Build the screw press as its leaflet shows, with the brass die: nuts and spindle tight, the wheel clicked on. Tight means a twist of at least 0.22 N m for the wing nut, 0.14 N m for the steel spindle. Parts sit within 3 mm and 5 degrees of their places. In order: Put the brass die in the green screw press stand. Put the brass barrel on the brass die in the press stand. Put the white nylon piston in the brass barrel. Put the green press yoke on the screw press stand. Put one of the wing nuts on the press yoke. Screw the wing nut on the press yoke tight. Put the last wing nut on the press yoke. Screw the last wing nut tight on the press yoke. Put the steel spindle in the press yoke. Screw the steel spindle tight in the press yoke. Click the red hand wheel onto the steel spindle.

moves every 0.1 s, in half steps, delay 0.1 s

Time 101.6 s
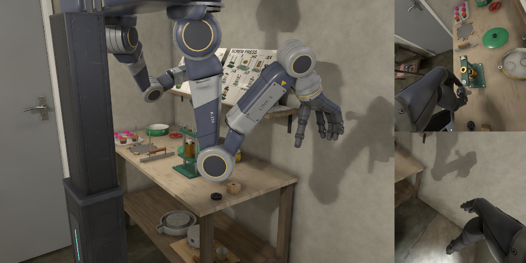C516 R572564446500600500580500559096t515488623i521606624m504606625r487607622l472604602e510575439 L504587620526596487585471457012t515472624i516434625m506455563r490458556l478458551e450550576

L429494552502452507500
L436512541502458509500
L454524525502472509500
L475526510503486505500
L489516501
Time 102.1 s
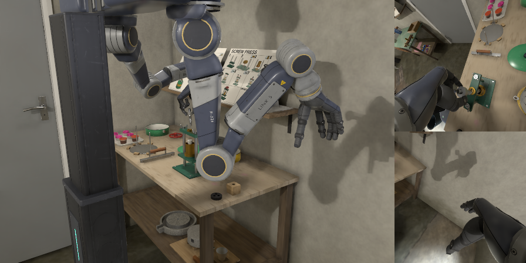C516 R571564447500600500580500559096t515488623i521606624m504606625r487607622l472604602e510574439 L489589632523597497597477490012t515472624i516434625m506455563r490458556l478458551e448547579

hold
hold
hold
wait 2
L501496496
hold
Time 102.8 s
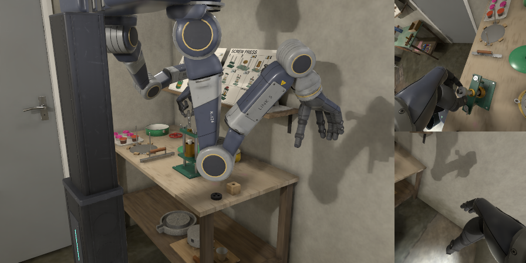C516 R571564446500600500580500559096t515488623i521606624m504606625r487607622l472604602e510574439 L488591633523597498597477491012t515472624i516434625m506455563r490458556l478458551e447548578

hold
hold
L501502496500500506500
L503506495501500513500
L503508497
L501508498
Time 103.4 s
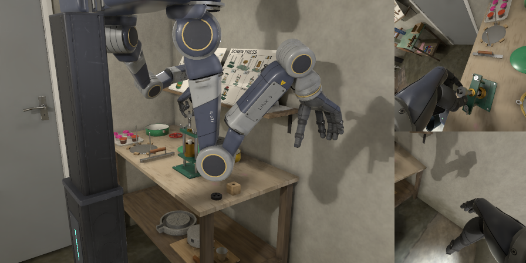C516 R571564446500600500580500559096t515488623i521606624m504606625r487607622l472604602e510574439 L489591632518598498598482491012t515472624i516434625m506455563r490458556l478458551e449547578

L499508498
L497510497500500500500
L497512497
L499512498
L499510498
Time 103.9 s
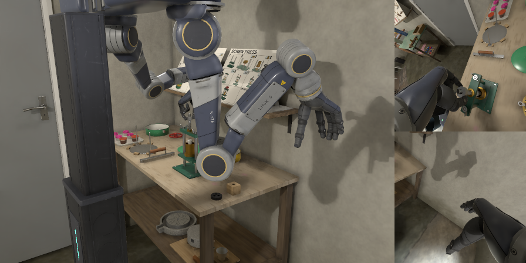C516 R571564446500600500580500559096t515488623i521606624m504606625r487607622l472604602e510574439 L489595632517599498598483491012t515472624i516434625m506455563r490458556l478458551e450547578

L499508498500506500500
L501504498500534500500
L500500500500566500500e458516495
L500500500500590500500
L500502500500606500500
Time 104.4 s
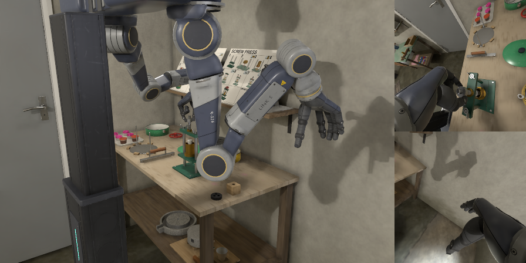C516 R571564446500600500580500559096t515488623i521606624m504606625r487607622l472604602e510574439 L489597632516599494592483466012t516471624i516433625m506455563r490458556l478458551e445550577

L500502500501612498500e424520482
L501500498501612498500
L501502498500612500500e430508484
L501502496500614500500
L501500496500614500500
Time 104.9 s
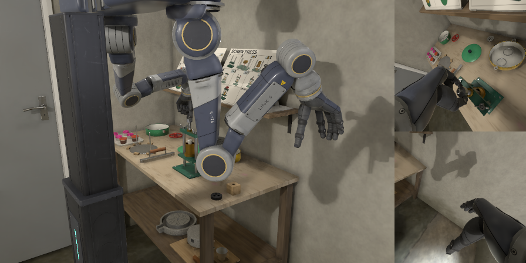C516 R571564446500600500580500559096t515488623i521606624m504606625r487607622l472604602e510574439 L489597632503599483517483403012t516471624i515434625m506455563r490458556l478458551e426555572

L501502496500612500500e454484503
L501502496501608498500
L499502496499604498500
L499502496498602499500
L499502496500602500500
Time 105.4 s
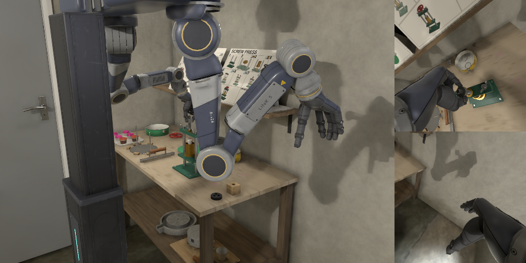C516 R571564446500600500580500559096t515488623i521606624m504606625r487607622l472604602e510574439 L489597632487599490424483437012t516471624i515433625m506455563r490458556l478458551e415550574

L497502495500604500500
L497502495498606499500e538456543
L497502495498610501500
L495502495498612501500
L495502495498614499500
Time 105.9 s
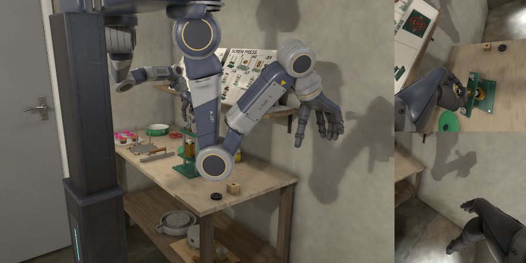C516 R571564446500600500580500559096t515488623i521606624m504606625r487607622l472604602e509574439 L489598632484598506406483530012t516471624i515433625m506455563r490458556l478458551e423540584

L495502497498614499500
L495502497499614502500
L495502497499612502500
L495500497499604502500
L494500498499592502500
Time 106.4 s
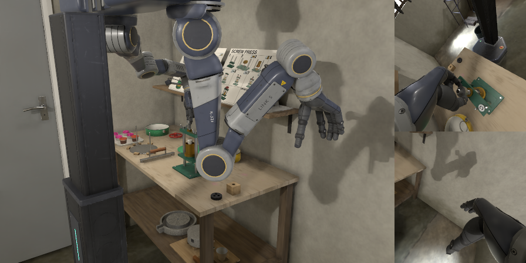C516 R572564446500600500580500559096t515488623i521606624m504606625r487607622l472604602e509574439 L489598632498599517482483597012t516471624i515433625m506455563r490458556l478458551e447528590

L496500499499566502500
L497500497499530502500t500485496r500499500
hold
hold
L499500498499494502500t500489497i502513496
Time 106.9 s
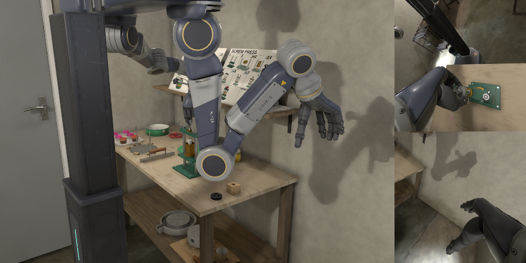C516 R571564446500600500580500559096t515488623i521606624m504606625r487607622l472604602e509574439 L489598632506599516530483594012t516471624i515433625m506455563r490457556l478458551e456525589

L499500498501484502500t500496499i500505499
L500498494502460501500t501501500i500499500e469504508
L500496492504432499500t501502500i500498500
L500498494504408501500t501503500i500497500
L501498496502394501500t501503500i500496500
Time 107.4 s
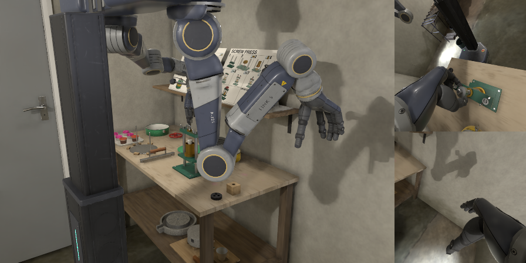C516 R572564446500600500580500559096t515488623i521606624m504606625r487607622l472604602e510574439 L489598632500598519501481598016t515474624i515432625m506455563r490457556l478458551e449527590

L503496497504388501500i500498500
L502496499504386501500t500502500m500501503r500501502l500501501e420538481
L504498501502386501500m500501506r500502506l501503503
L504498501501388502500r500501504l501502505
L501498502501388502500m500500506r500503504l500501503e446534469
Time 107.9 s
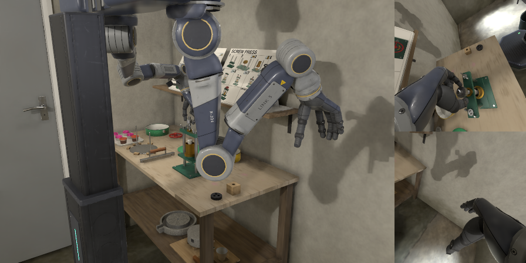C516 R571564446500600500580500559096t515488623i521606624m504606625r487607622l472604602e509574439 L489598632481598511416478550020t516477624i515429625m506456565r490458558l478460552e428537586

L499498504500388500500m500500506r500502504l500500502
L499498504500390500500t499501500m500500502l500500502
L498498501500392500500m500500502
L498498499500392500500m500500502r500499502l500500502e491524479
L496500501500392500500m500500502l500500502
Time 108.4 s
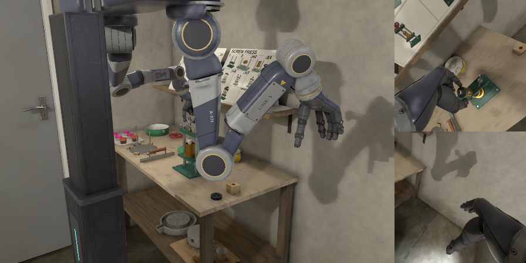C516 R571564447500600500580500559096t515488623i521606624m504606625r487607622l472604602e510574439 L489598632480597488415477452020t515478624i515429625m506456572r490461564l478461557e417546578

L496500501502390501500
L496498499502388501500m500500501l501500502e530514495
L494498498500388500500
L492500498499388502500
L493502496498386501500e561500512
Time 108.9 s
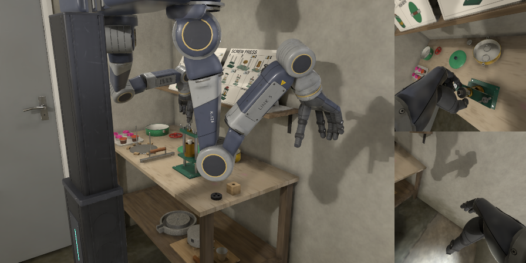C516 R571564446500600500580500559096t515488623i521606624m504606625r487607622l472604602e510574439 L489598633501597478499478403020t515478624i515429625m506456574r490460566l479461560e422551575

L493500494499386502500e564492515
L493498494499388502500e567488513
L496498493499388502500e569484514
L496498491500388500500
L499498489498388499500
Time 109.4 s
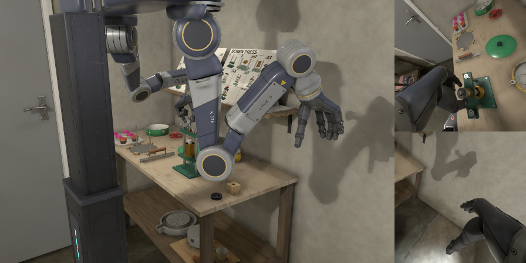C516 R571564446500600500580500559096t515488623i521606624m504606625r487607622l472604602e510574439 L488598633520597490585477453020t515478624i515429625m506456574r490460566l479461560e439550578

L498498491498388499500
L500500492499388502500e553466512
L500500492499400502500e540466512
L500498494500416500500
L500498494500446500500
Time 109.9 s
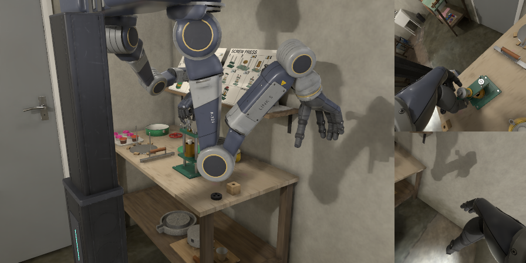C516 R572564446500600500580500559096t515488623i521606624m504606625r487607622l472604602e510574439 L488598632519597511584478550020t515478624i515429625m506456574r490460566l479461560e454543580

hold
hold
hold
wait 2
L496498499
hold
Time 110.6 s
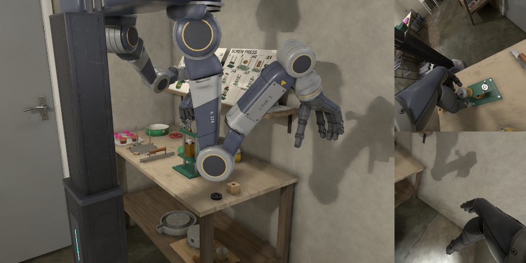C516 R571564446500600500580500559096t515488623i521606624m504606625r487607622l472604602e510574439 L488598631516597516570478568020t515478624i515429625m506456574r490460566l479461560e455542580

hold
hold
L498498499500502500500t500495500i499505500
L498500499500506500500
L499498498500510500500t500495500i500505500
L499498498500516500500t500501500i500506500
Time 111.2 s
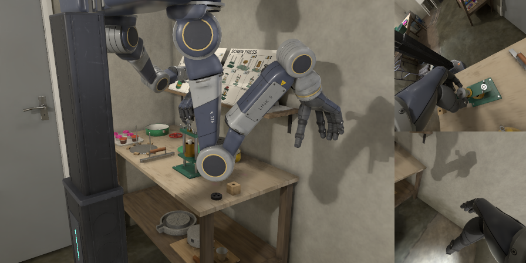C516 R572564446500600500580500559096t515488623i521606624m504606625r487607622l472604602e510574439 L488598632516598515572478566016t515475625i515432626m506456574r490460566l479461560e455541581

L496500499501540498500i501506500
L496500501501568498500t500496499i500504499
L497498503502592501500t501487497i502508497m500500498r500500498l500500498
L499498504502608501500t501481495i502514495m500500497r500500497e454522494
L499500504500612500500t501480495i503515495l500500497
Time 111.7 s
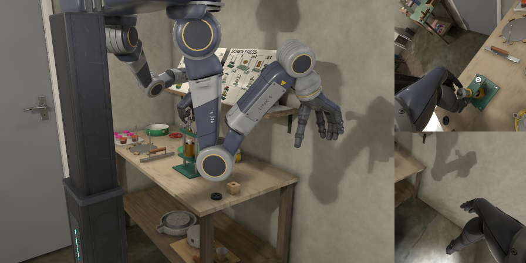C516 R571564446500600500580500559096t515488623i521606624m504606625r487607622l472604602e510574439 L488598632522597504596477514014t516475624i515436625m506456573r490460565l479461559e451546579

L498500501500612500500t500484496i502513496m500500497r500500497
L499500502500614500500t500483496i502514496m500500497r500500497l501499497e436518492
L499500502500614500500t499482495i501515495m500500497
L502500501500614500500i502515495m500500497r500500497l500499498
L502500501500614500500m500500497l500500498e438502490
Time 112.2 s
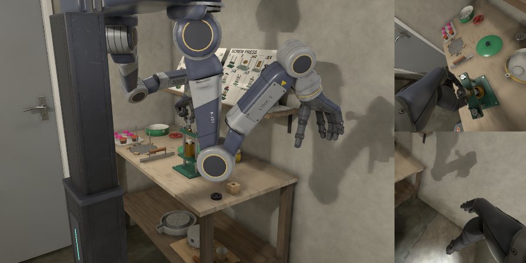C516 R572564446500600500580500559096t515488623i521606624m504606625r487607622l472604602e510574439 L489599633513597482557478421013t517474624i515436625m506456569r491460561l479460555e434551577

L502500499498614499500m500500497r500499497l500500498
L501500498498612499500
L501500498501612498500t498483495i502516495m500500497r499499498l500499498e454488501
L501500496501614498500
L499500496499612498500
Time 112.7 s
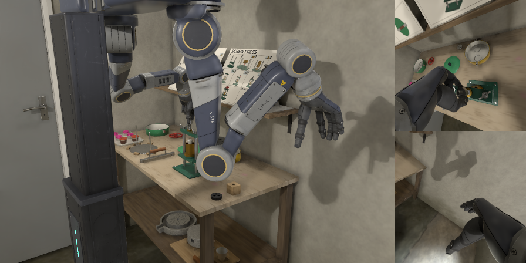C516 R572564446500600500580500559096t515488623i521606624m504606625r487607622l472604602e510574439 L489599632489597480457477413012t517473624i515435625m507456564r490459557l479459552e419550575

L499500498499608498500m500499499r500499499l500499499
L499500498498606499500
L497500495500608500500e519466532
L497500495498610499500
L495500497498612499500
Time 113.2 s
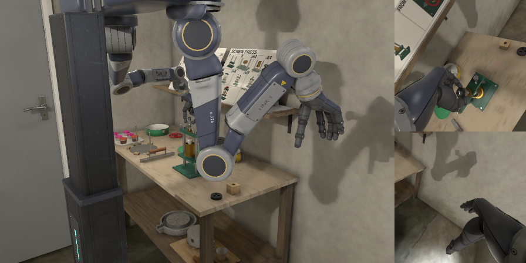C516 R572564446500600500580500559096t515488623i521606624m504606625r487607622l472604602e510574439 L489599632477597499403477493013t516473624i515435625m507455563r490458556l478458551e418543580

L495500497498612499500
L495500497498612499500
L495500497498614499500
L495500497500614500500e575456523
L494500498500614500500t498484496i503517495r500499500
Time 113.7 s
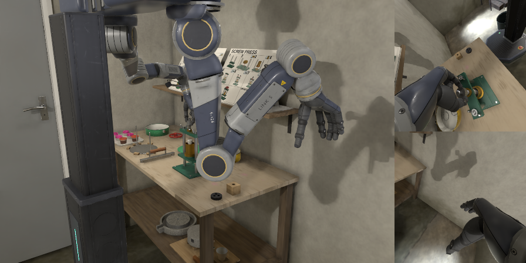C516 R571564446500600500580500559096t515488623i521606624m504606625r487607622l472604602e510574439 L489600631488597519449477583013t516473624i515435625m507455563r490458556l478458551e434534588

L494498498500612500500
L494498498499602502500
L496500499499586502500
L498498499500554500500
L499498498500520500500
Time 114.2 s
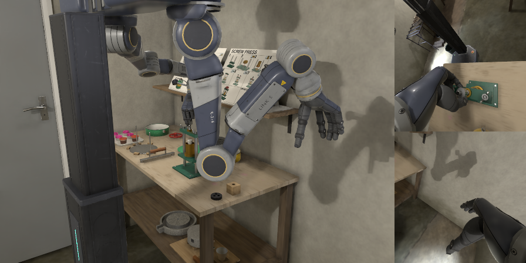C516 R572564446500600500580500559096t515488623i521606624m504606625r487607622l472604602e510574439 L488600632508597521535477591013t515474624i516436625m507455563r490457556l478458551e447528590

hold
Lt499487497i502512497
Lt499492498i501507498
L501498496500496500500t499497499i500503499
L501498496500490500500t500501500i499500500
L501498496500466500500t500501500i500499500
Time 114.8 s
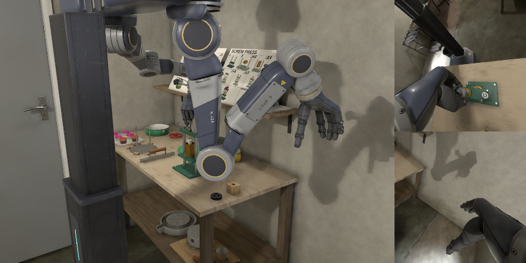C516 R571564446500600500580500559096t515488623i521606624m504606625r487607622l472604602e510574439 L488600632509598520538478590014t515474624i516435625m507455563r490457556l478458551e448527590

L503498497502436501500t500503500i500497500e487502501
L503498497502412501500t500503500i500496500
L502498499501396498500i500497500
L502500501501388498500i500498500m500501502r500501502l500501501e439526495
L502498501500386500500i500499500m500501506l500502504
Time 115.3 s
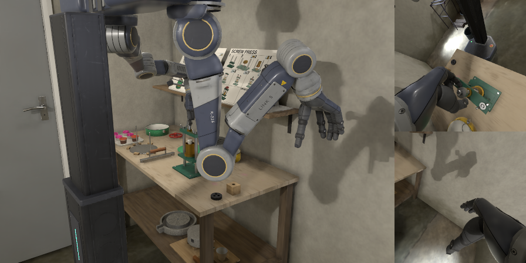C516 R572564446500600500580500559096t515488623i521606624m504606625r487607622l472604602e510574439 L489600632494597522476477594020t514478625i515431625m507455563r490457556l478458551e441530590

L502498501500386500500t501500500i500499500r500502506l501503504
L503498503500386500500m500500506r500501504l501501505
L501498502500388500500m500500506e439534472
L501498502500388500500t500499500r500500502l500500503
L499498502501388498500r500500502l500501502
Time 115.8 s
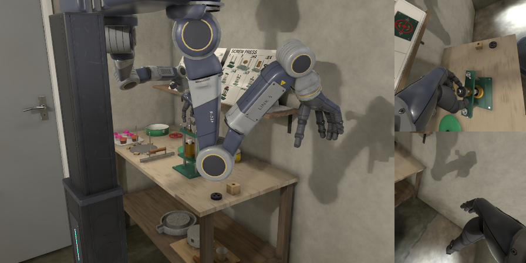C516 R571564446500600500580500559096t515488623i521606624m504606625r487607622l472604602e510574439 L489600632477597505405477523021t515478625i515429625m507456571r490459562l479460556e423540584

L499498502501390498500l500500502e479542461
L498498501500392500500r500500502
L496498501500392500500r500500502
L496500501499390502500
L496500501499388502500r500500501
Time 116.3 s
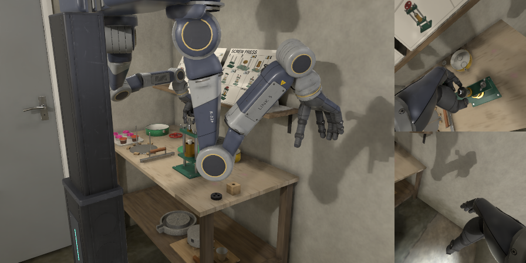C516 R571564446500600500580500559096t515488623i521606624m504606625r487607622l472604602e510574439 L489600633485597483433478430020t515478625i515429625m507456574r490459565l478461559e417550575

L494500498499386502500
L493500496499386502500e547508504
L493500496499386502500e553500512
L493500496499386502500e561494514
L494500492499386502500e566488515
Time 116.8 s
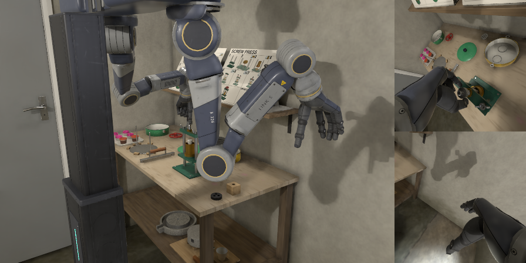C516 R571564446500600500580500559096t515488623i521606624m504606625r487607622l472604602e510575439 L488600633508597479530477407020t515478625i515429625m507456574r490459565l478461559e428554574

L494500492499386502500e570482516
L496500491498386501500e571478514
L496498491498388501500e569474514
L498498491498396501500e561474514
L498498491499410502500e549476511
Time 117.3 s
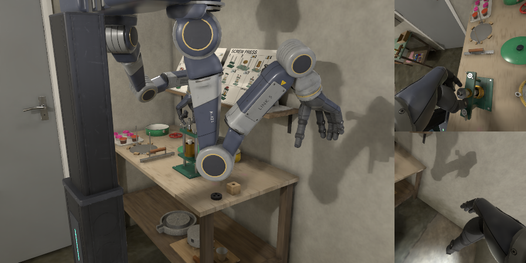C516 R572564446500600500580500559096t515488623i521606624m504606625r487607622l472604602e509574439 L488600633523597496596477483020t515478625i515429625m507456574r490459565l478461559e445549577

L500498492499440502500
L499498496500474500500
hold
hold
Lt500498500i500501500
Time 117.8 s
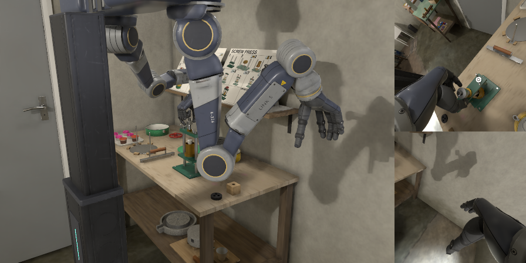C516 R572564446500600500580500559096t515488623i521606624m504606625r487607622l472604602e510574439 L488600632521597507593478529020t515478625i515429625m507456574r490459565l478461559e452546578

L499500498500504500500t500494500i500505500
L499498498500508500500
L499498498500512500500t500499500i500505500
L496498499500516500500i500505500
L496500499500538500500t500497499i500501499
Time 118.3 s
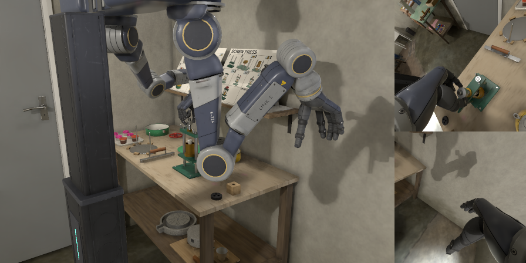C516 R572564446500600500580500559096t515488623i521606624m504606625r487607622l472604602e510574439 L488600632522597505595478524015t515475625i515433626m507456574r490459565l478461559e451547578

L498500501500566500500t500489498i500506498
L499500504500588500500t500483496i501512497m500500497r500500497l500500498e456516495
L499498504500600500500t500479494i502515495l501500497
L499498502500606500500m500500497
L499500502501608498500i503516495m500500497r500500497l501499498e437516488
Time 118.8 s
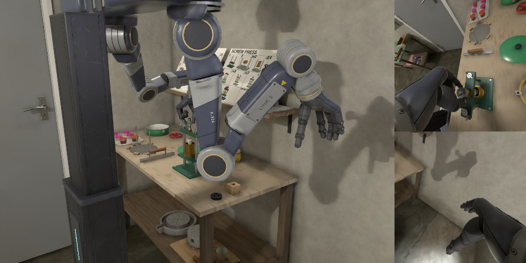C516 R572564446500600500580500559096t515488623i521606624m504606625r487607622l472604602e510574439 L488600633520597491589478461013t516474625i515436625m507456571r490459563l479460557e442551576

L499500502501608498500m500500497l500500498
L502498501500608500500m500500497r500500497l500500498
L502500501500610500500m500500497r500500497l500500498e446502492
L502500501501610498500
L502498499501608498500t499482495m500500497r499499497l500499498e456490501
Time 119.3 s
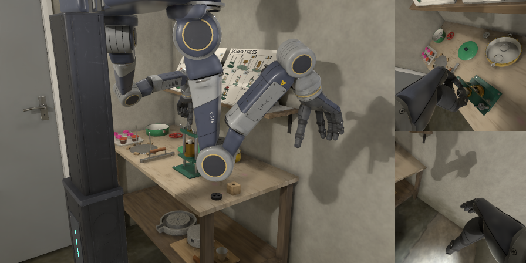C516 R571564446500600500580500559096t515488623i521606624m504606625r487607622l472604602e510574439 L489601633502597477512477403013t517473624i516435625m507456567r491459559l479460554e426554573

L501500496501608498500
L501500496499608498500
L501500496498608499500m500499498r500499499l500499499
L499500496500608500500e499466529
L500500494500608500500
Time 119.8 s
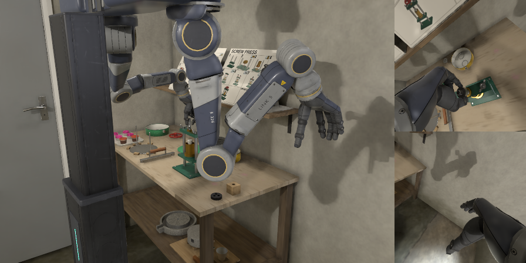C516 R571564446500600500580500559096t515488623i521606624m504606625r487607622l472604602e510574439 L489601632481597486423477440013t516473624i516435625m507456564r490459557l478459552e418550575

L498500493498608499500
L497500495498608499500
L495500495498608499500
L495500495498608499500
L495500495500608500500e566456534
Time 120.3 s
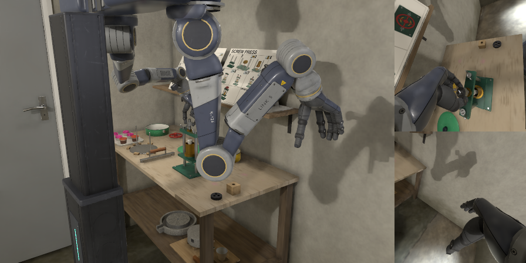C516 R571564446500600500580500559096t515488623i521606624m504606625r487607622l472604602e510574439 L489601632479597509409477535013t516473624i516435625m507455563r490458556l478458551e426541584

L493500496500606500500
L493498496499594502500
L495498497499576502500
L497498497500544500500t499485496i502514496r500499499l500500499
L497498497500516500500t499490498i501509498
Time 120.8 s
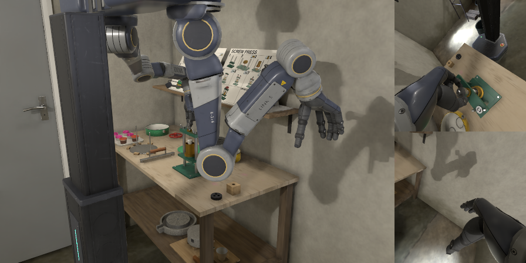C516 R572564447500600500580500559096t515488623i521606624m504606625r487607622l472604602e510574439 L489601632494597521472478593013t515473624i516435625m507455563r490458556l478458551e441532589

Lt499492498i501508498r500499500
L499498498l501500500
Lt500493499i501506499
L501498498502494501500t500498500i500502500l500500501
L501498498502486501500t500501500i500499500l499500500
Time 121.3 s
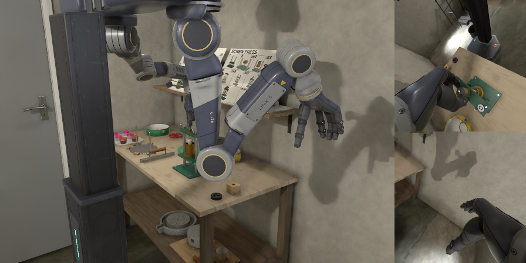C516 R571564446500600500580500559096t515488623i521606624m504606625r487607622l472604602e510574439 L489601631495598522479478595014t514474625i515434625m507455563r490457556l478458551e443531589

L501498498500460500500t500502500i500498500r500500499
L502500501500430500500t500503500i500497500e462516494
L502500501500408500500t500504500i500496500
L502498501500394500500
L501498502502386499500m500501502r500501502l501500501e433540472
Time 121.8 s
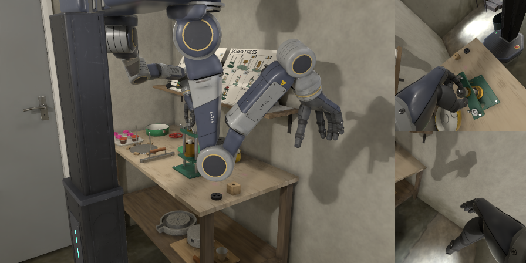C516 R572564447500600500580500559096t515488623i521606624m504606625r487607622l472604602e510574439 L489602632485597517436477574019t514477625i515430626m507455563r490457555l477458551e434535588

L501498502502386499500t501500500m500501506r500503503l502503503
L499498502500388500500r500501505l501501503
L499498502500390500500m499500506r500501504l501502506e462530470
L499498502500392500500t500499500m499500506r500500507e480536466
L499498502501392498500r500501505l500500503
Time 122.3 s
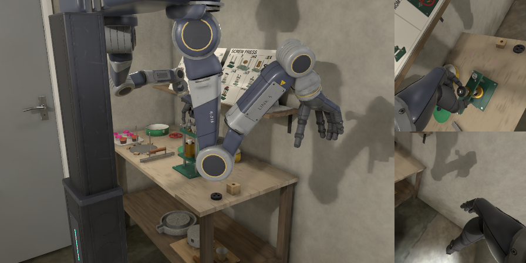C516 R571564446500600500580500559096t515488623i521606624m504606625r487607622l472604602e510574439 L489602632477597495405477480021t515479625i515429626m507456569r490459560l478460554e419545579

L498498501500390500500m500500502r500500504l500500502
L493498502500390500500m500500502l500500502
L494500500500390500500
L494500498499388502500m500500501
L494500498499386502500
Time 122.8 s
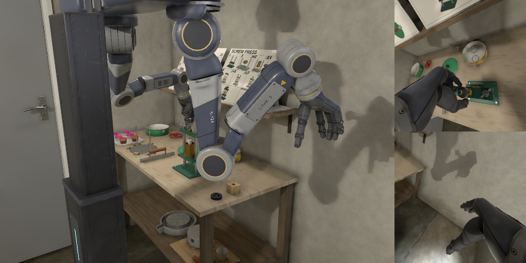C516 R571564446500600500580500559096t515488623i521606624m504606625r487607622l472604602e510574439 L489601633494597478469477408020t515478625i515428626m506457574r490459566l478461559e421554572

L493500496499384502500e555498510
L493500494499384502500e560490517
L493500494499386502500e565486519
L494500492498386501500e570480518
L494498490498384501500e570474518
